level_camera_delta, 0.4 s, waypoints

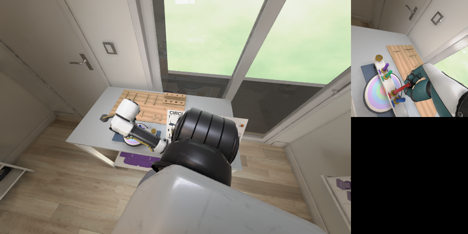R -242 548 391, 0 100 0, -41 0 91, 2, tips 16 38 124, 24 58 126, 6 50 125, -10 43 56, -22 42 51. Base. Head -67 53. Camera 1549, 0 80 60, 100 0 0

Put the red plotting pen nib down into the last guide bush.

R503548493500500500498t503507499i499493498m500501500r500499500l500500500 B500500500 E500500
